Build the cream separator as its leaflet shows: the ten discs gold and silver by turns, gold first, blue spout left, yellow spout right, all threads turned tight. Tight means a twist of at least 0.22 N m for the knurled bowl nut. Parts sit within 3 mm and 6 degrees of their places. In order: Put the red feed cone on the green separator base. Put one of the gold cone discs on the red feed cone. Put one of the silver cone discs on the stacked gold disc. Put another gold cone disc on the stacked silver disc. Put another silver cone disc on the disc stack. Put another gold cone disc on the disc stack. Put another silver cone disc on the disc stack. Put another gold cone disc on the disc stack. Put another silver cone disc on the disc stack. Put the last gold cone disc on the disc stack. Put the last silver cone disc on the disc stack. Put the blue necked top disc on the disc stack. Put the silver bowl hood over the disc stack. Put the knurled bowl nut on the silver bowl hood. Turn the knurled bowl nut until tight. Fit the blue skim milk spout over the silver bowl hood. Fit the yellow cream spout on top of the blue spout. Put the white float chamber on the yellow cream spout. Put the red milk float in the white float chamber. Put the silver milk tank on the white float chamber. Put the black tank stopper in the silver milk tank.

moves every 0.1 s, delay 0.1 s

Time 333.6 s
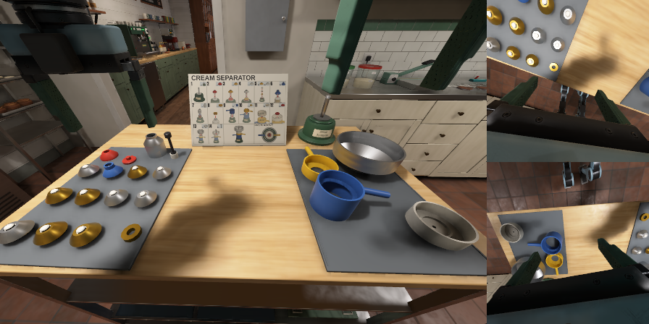C538 R537513296500600500401500486110e602495276 L446531314500600500599500512110e396501261 E492538

hold
R500498500 L500498500e499503503
R500492499e500492497 L500492499e499506507
R500486499e500485496 L500485499e499504510
R500480499501500500500e500479496 L501479499501500500500e501499510
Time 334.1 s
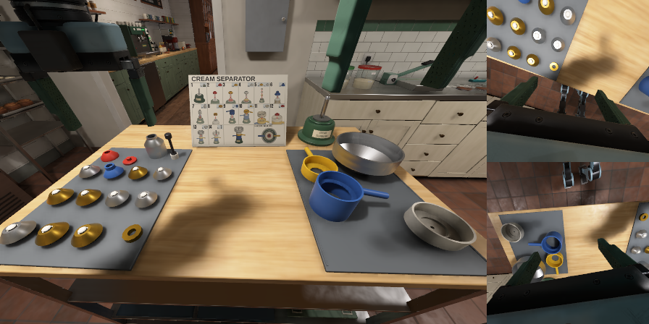C538 R537512296500600500401500486110e602496276 L446531314500600500599500512110e396504262 E492538

R500475499e499476496 L501475500e503493508
R501470499e497475496 L500471500e506488506
R500473500e498477496 L500473500e505483502
R500478500e499478496 L500478499e503480499
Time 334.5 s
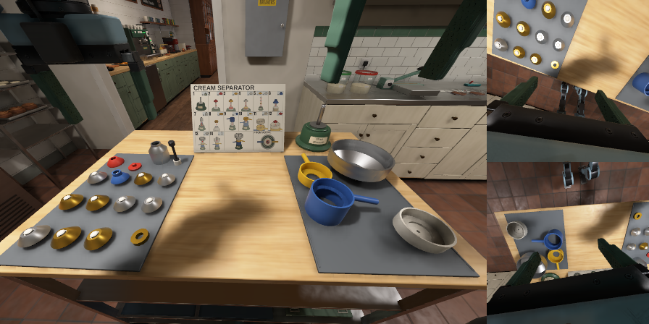C538 R537510298500600501401500486110e601496277 L446529317500600501599500513110e397512269 E492538

R500480500e500479497 L500480499e502479497
R500478499e499478497 L500477500e503477497
R500478499501500500500e500478496 L500477500e503477497
R500478500e499478496 L500478500e503478497
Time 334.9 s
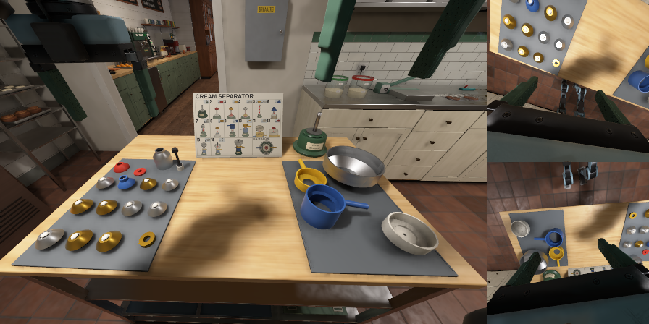C538 R536511301500600501401501486110e600496279 L445529320500600501599500512110e397513271 E492538

R500479500e499479497 L500479500501500500500e503479497
R500479500e499479497 L500479500e503479496
R500481500e499480497 L500481500500500500500e504480496
R500484501e499482497 L500485501e504482497
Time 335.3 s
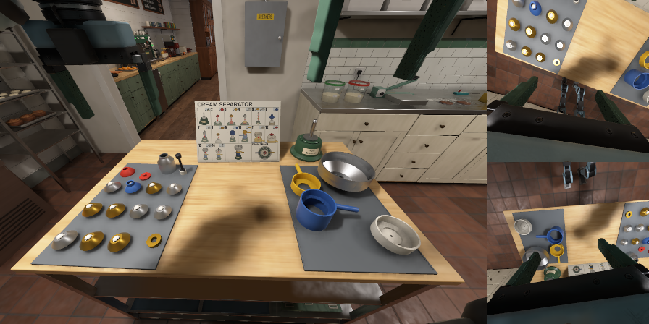C538 R536512306500600501401501486110e599497282 L445530324500600502599500512110e398514274 E492538

R500490502499500500500e501484498 L500491502499500500500e503485497
R500497503e501490499 L500499502e501492498
R500501503499500500500 L500502502499500500500
R500504502
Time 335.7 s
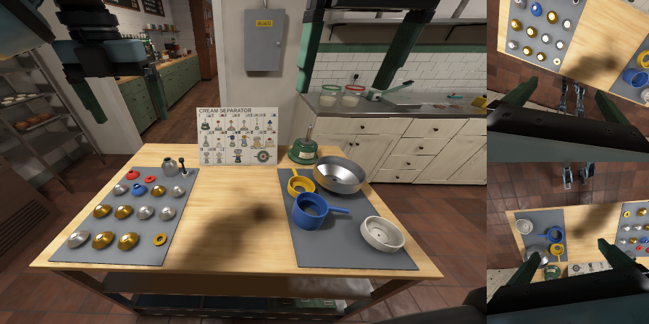C538 R535517312500600500401500486110e598499286 L444536330500600500599500512110e399516278 E492538

hold
hold
hold
E488504
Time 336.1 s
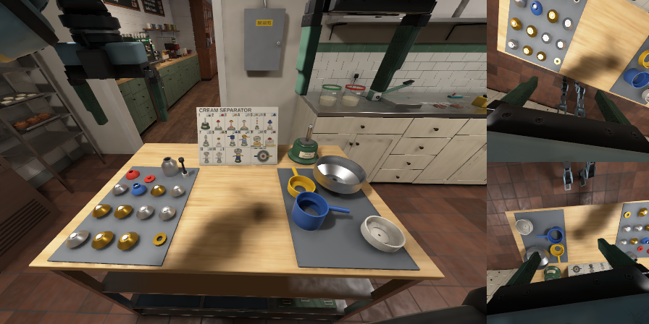C538 R535517312500600500401500486110e598499286 L444536330500600500599500513110e399516278 E492538

E462512
E429522
E404529
E397532
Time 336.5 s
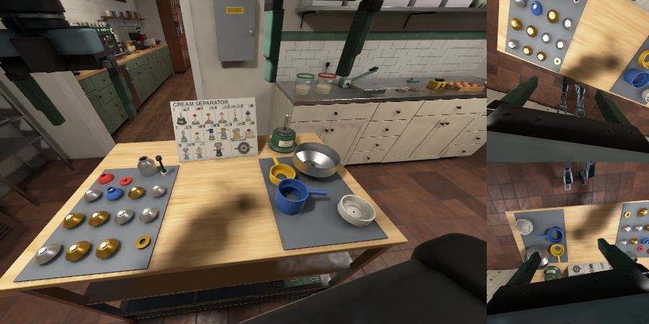C541 R519516318500600500405500468110e586498303 L427535319500600500595500530110e392515259 E482541

E411528
E441518
hold
hold
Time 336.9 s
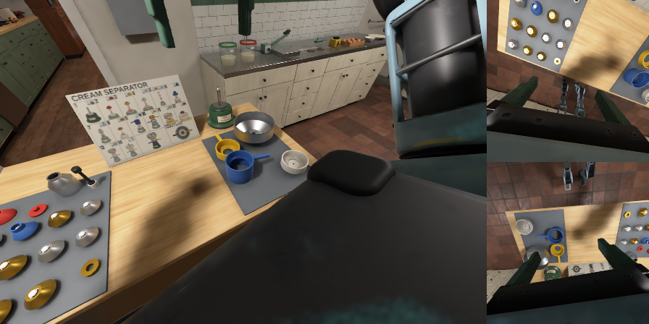C548 R487514320500600500422500437110e555496330 L400533288500600500579500562110e388512221 E461548

hold
hold
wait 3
B502503505
B506508515
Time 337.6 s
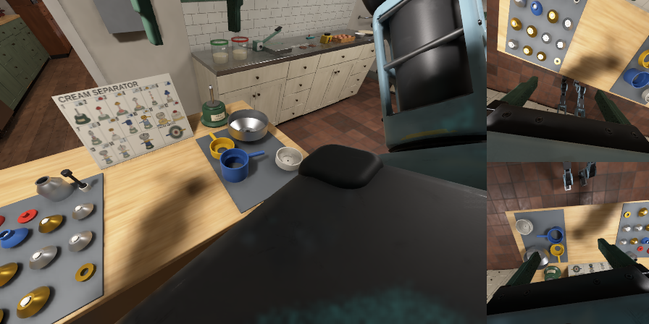C548 R485514320500600500424500435110e552496331 L399532286500600500577500564110e388512218 E460548

B510514527
B515520537
B518525547
B521530555
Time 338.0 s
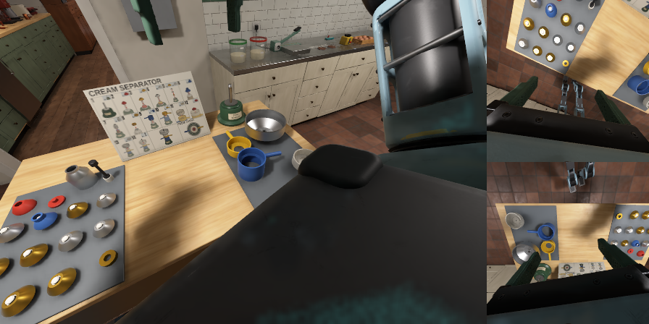C548 R485514320500600500424500435110e556496331 L399532286500600500577500564110e390512220 E460548

B523533561
B524535565
B525537568
B525537569
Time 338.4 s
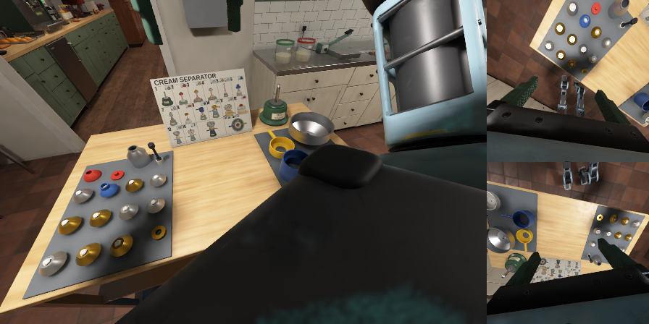C548 R485514320501600500424500435110e552496331 L399532286500600500577500564110e388512218 E460548

B525537567
B523534563
B521531558
B519527551
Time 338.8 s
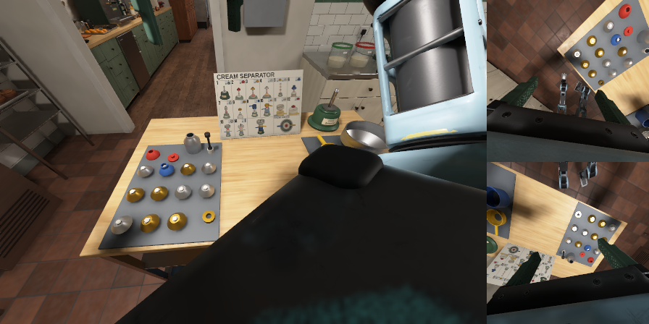C548 R485514320501600500424501435110e558496330 L399533286500600500577500564110e391512221 E460548

B516523542
B512517532
B508511521
B504505510
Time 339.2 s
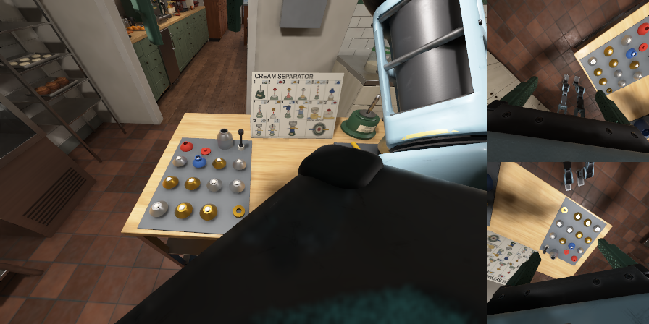C548 R485514320501600500424501436110e555496331 L399533286501600500577499564110e390512219 E460548

hold
hold
hold
hold
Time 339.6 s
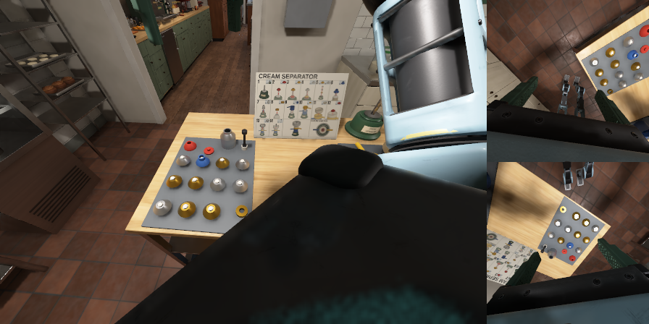C548 R485514320500600500424500435110e552496331 L399532286500600500577500564110e388512218 E460548

hold
hold
hold
R496511507498511499466
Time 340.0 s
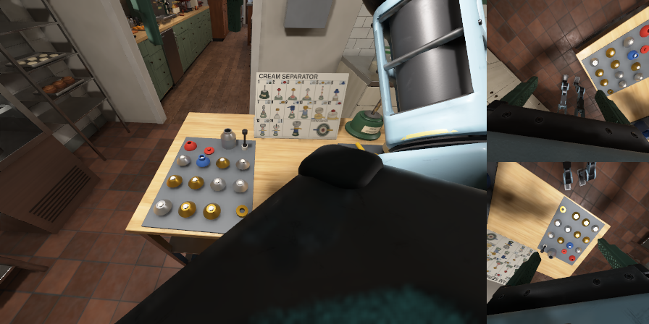C548 R485514320500600500424500435110e552496331 L399532286500600500577500564110e388512218 E460548

R490522515496522497500
R486531520494530497500
R484534522494534498500e496512508
R484535523493536499500e496510507
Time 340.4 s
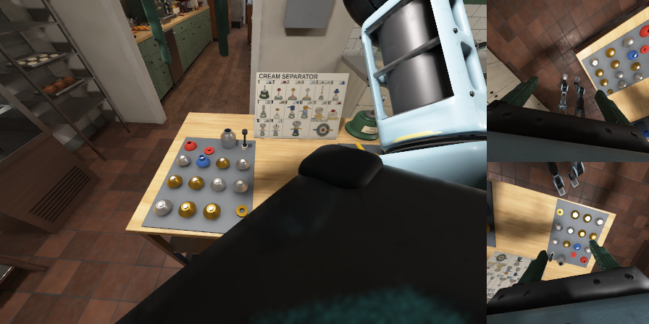C548 R481524326503600493406500466076e551499334 L399532286500600500577500564110e389512218 E460548

R484535523493536499500
R483535523493536500500
R481536523493536502500
R481536524493536503500
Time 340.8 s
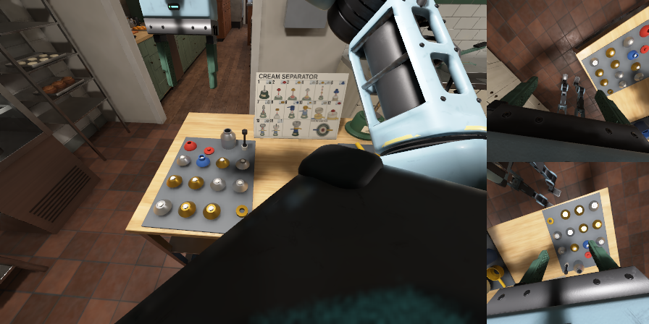C548 R473539336497598482402501520076e549505337 L399532286500600500577500564110e388512218 E460548

R482535524494536504500e504513507
R482535525494536504500
R481534525495535505500
R480535526496536506500
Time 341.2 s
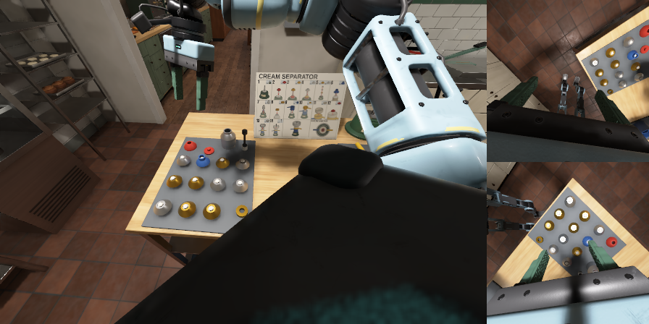C548 R465554347481596478426501568076e550512341 L399532286500600500577500564110e388512218 E460548

R480534526497536507500
R481534527497536508500e505512505
R481534527498536508500e502508503
R481534528500536508500e499506502
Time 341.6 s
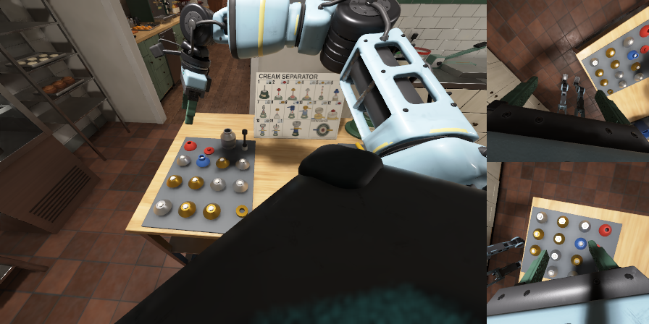C548 R456570359462592488473501596076e551518343 L399532286500600500577500564110e388512218 E460548

R481534528501535508500e493504501
R482534528501535508500e488502500
R482532528502535509500e482496497
R484532527503534507500e474495495
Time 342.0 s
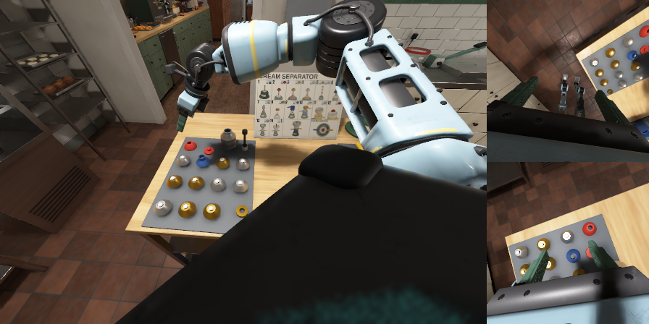C548 R448585371452587512526501597076e548520344 L399532286500600500577500564110e388512218 E460548

R485526526504531506500e470497494
R487528525505530505500e468510497
R487529525506531505500e469522499
R487532525506532505500e467535500
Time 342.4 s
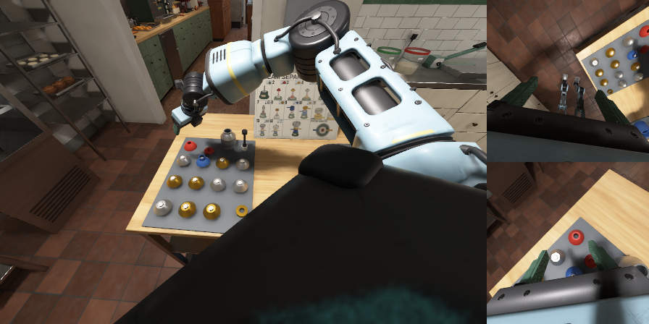C548 R442598383458582539567500574076e536522343 L399533286500600500577500564110e388512218 E460548

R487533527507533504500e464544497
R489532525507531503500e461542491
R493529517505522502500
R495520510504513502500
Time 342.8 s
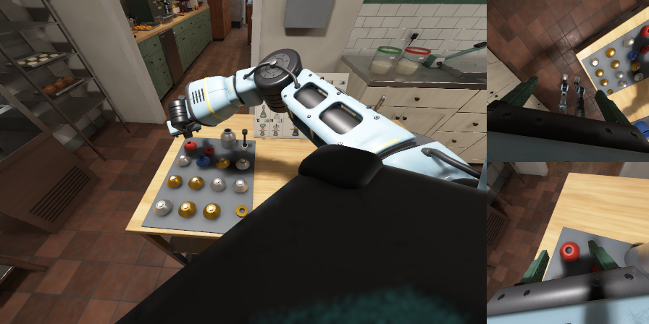C548 R438613393477576560593500536076e521538341 L399532286500600500577500564110e388512218 E460548

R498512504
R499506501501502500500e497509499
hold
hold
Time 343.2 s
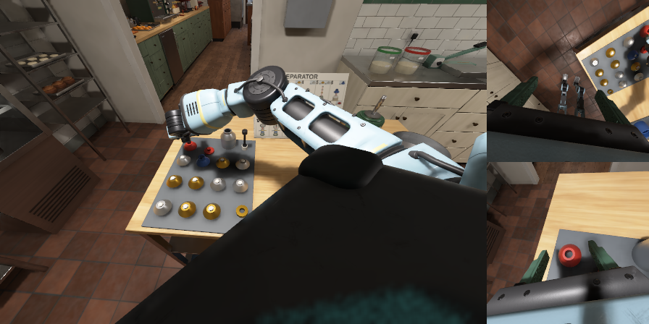C548 R437617395481575564596501528076e515545339 L399532286500600500577500564110e388512218 E460548

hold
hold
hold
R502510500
